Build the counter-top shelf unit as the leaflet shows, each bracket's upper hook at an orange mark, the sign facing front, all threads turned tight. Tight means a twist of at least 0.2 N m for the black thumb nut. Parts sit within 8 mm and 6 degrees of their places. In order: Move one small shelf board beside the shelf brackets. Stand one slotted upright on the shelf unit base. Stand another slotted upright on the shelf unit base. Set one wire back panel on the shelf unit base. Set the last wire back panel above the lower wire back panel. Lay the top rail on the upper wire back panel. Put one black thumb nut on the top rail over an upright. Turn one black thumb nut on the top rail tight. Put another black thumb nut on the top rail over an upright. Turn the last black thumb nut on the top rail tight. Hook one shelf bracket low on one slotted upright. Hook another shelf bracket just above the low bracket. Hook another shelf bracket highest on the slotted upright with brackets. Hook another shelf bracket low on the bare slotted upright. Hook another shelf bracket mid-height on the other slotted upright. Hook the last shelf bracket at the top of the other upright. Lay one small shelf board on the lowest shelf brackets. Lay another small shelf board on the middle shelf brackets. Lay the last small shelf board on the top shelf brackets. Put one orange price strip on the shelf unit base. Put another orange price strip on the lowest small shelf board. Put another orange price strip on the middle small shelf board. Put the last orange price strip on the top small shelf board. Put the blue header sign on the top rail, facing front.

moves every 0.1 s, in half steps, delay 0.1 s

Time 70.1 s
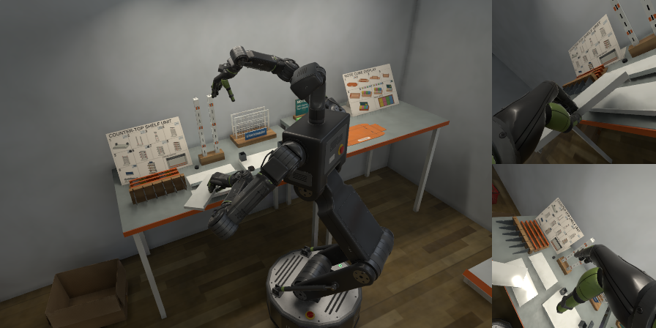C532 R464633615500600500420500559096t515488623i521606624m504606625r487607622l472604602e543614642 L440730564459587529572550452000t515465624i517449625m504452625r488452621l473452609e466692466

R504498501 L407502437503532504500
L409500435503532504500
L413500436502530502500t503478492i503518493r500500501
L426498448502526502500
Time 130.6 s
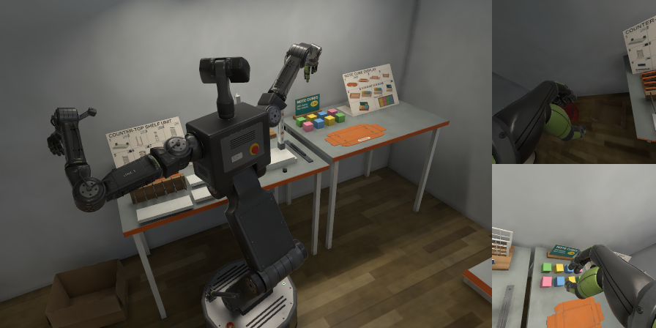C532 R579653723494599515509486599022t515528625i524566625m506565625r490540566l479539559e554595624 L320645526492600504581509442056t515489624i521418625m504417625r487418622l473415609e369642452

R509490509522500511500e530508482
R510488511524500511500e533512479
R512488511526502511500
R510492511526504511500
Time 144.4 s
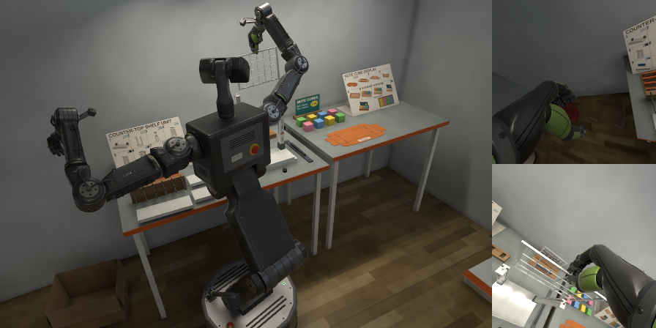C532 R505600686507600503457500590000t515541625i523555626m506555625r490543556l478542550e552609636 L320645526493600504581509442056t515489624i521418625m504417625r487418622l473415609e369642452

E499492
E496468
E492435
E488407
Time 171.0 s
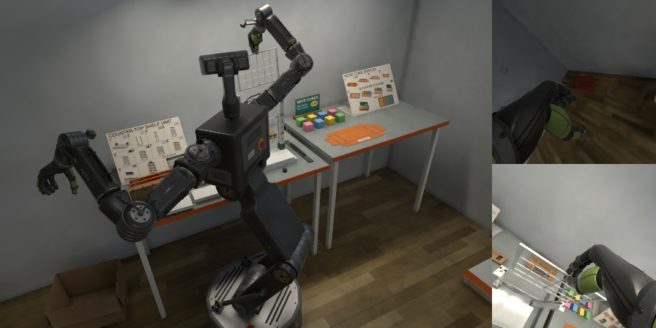C532 R505603686505600507455496589000t515539624i524553626m506554625r490543556l478542551e557608630 L341645467491600501597509478056t515489624i521418625m504417625r487418622l473415609e415641417

R501516496e512506488
R499516494500498500500e512506488
R493510493e508502491
R489502492
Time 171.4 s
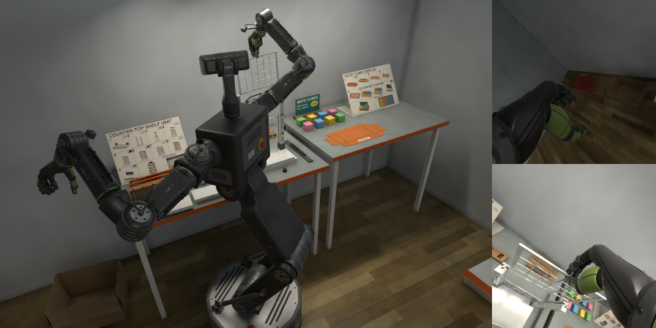C532 R505606685505600507454496589000t515539624i524553626m506554625r490543556l478542551e559609628 L341645467491600501597509478056t515489624i521418625m504417625r487418622l473415609e415641417

R489498494498504502500
R490498498498506502500
R494498501500508502500
R496498501500508502500
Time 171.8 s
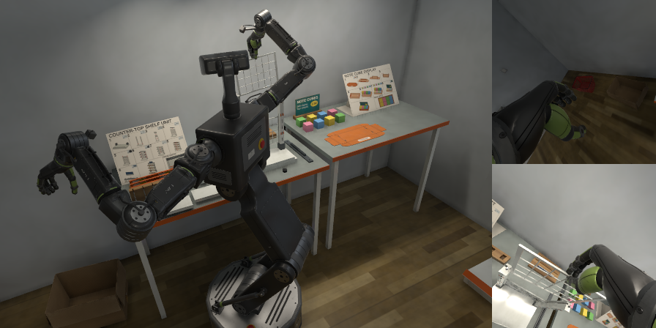C532 R503606684505600506457497590000t515539624i524553626m506554625r490543556l478542551e559608628 L341645467491600501597509478056t515489624i521418625m504417625r487418622l473415609e415641417

R498498502499510504500
R500496502499510504500
R500498498
R501500494
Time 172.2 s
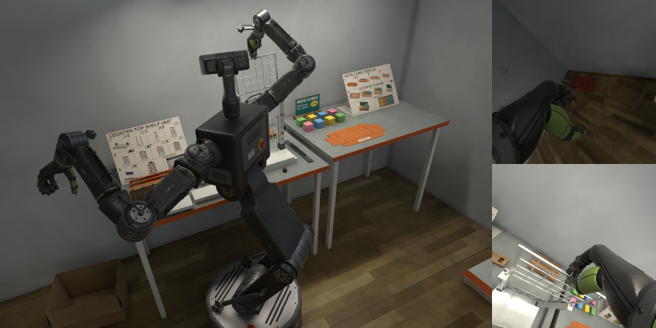C532 R503606684503600505463496593000t515539624i524553626m506554625r490543556l478542551e559607627 L341645467491600501597509478056t515489624i521418625m504417625r487418622l473415609e415641417

R503502493500500502500
R503502494500498502500
R500504498
R498506500
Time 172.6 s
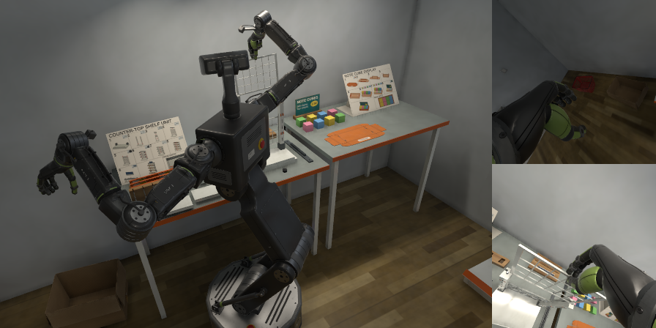C532 R503607683502600505462496592000t515539624i524553626m506554625r490543556l478542551e560609627 L341645467491600501597509478056t515489624i521418625m504417625r487418622l473415609e415641417

hold
hold
hold
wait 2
R497498504498498500500
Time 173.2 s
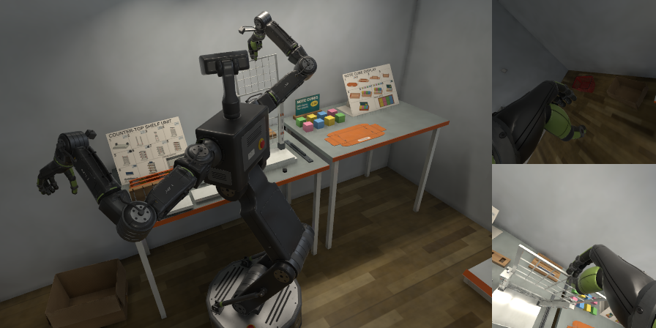C532 R503608683502600505462496592000t515539624i524553626m506554625r490543556l478542551e560609627 L341645467491600501597509478056t515489624i521418625m504417625r487418622l473415609e415641417

R497496506498496500500
R495496507500496500500
R495498507500496500500
R495500507
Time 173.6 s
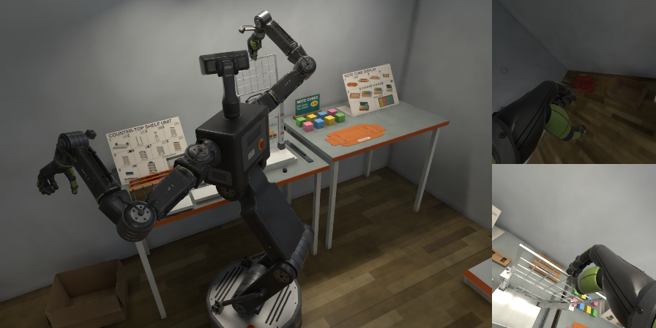C532 R503607684502600505459496591000t515539624i524553626m506554625r490543556l478542551e559609628 L341645467491600501597509478056t515489624i521418625m504417625r487418622l473415609e415641417

R497500507500498500500
R497498507500496500500
R497498507
R495498507500498500500
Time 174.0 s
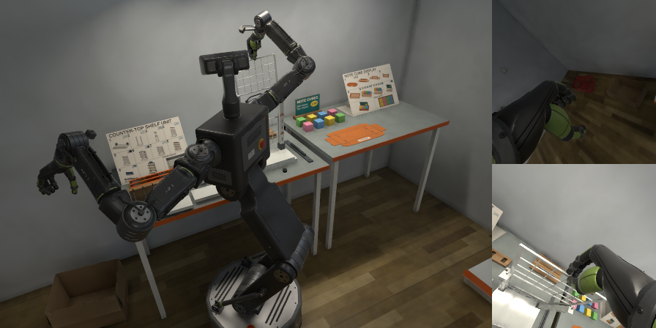C532 R502608686502600504457497590000t515539624i524553626m506553625r490543556l478542551e559609629 L341645467491600501597509478056t515489624i521418625m504417625r487418622l473415609e415641417

R495498507502498500500
R498498502
R501498496
R504498491500502500500
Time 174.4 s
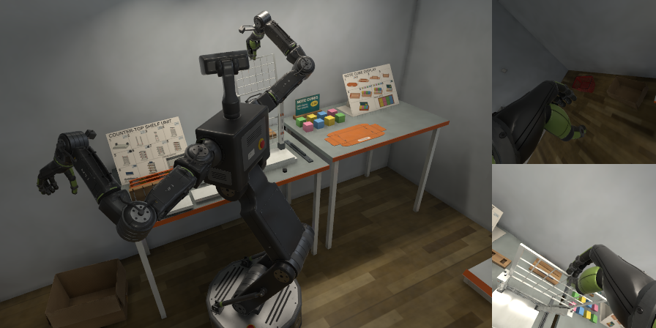C532 R502608686501600505457496590000t515539624i524553626m506553625r490543556l478542551e559610629 L341645467491600501597509478056t515489624i521418625m504417625r487418622l473415609e415641417

R505500487500504500500
R504500491
hold
hold
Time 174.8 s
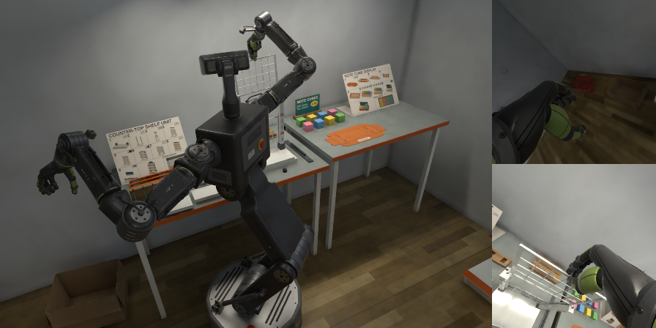C532 R503608684501600505458496591000t515539624i524553626m506553625r490543556l478542551e560610628 L341645467491600501597509478056t515489624i521418625m504417625r487418622l473415609e415641417

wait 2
R505504497498502500500
R511514494
R515524495500500502500
R515536497499500504500
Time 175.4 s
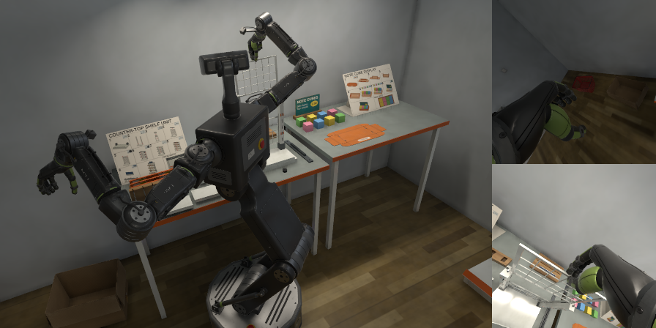C532 R504610684501600505459496591000t515539624i524553626m506553625r490543556l478542551e562613627 L341645467491600501597509478056t515489624i521418625m504417625r487418622l473415609e415641417

R509552498
R502566498
R500574500
R498574500
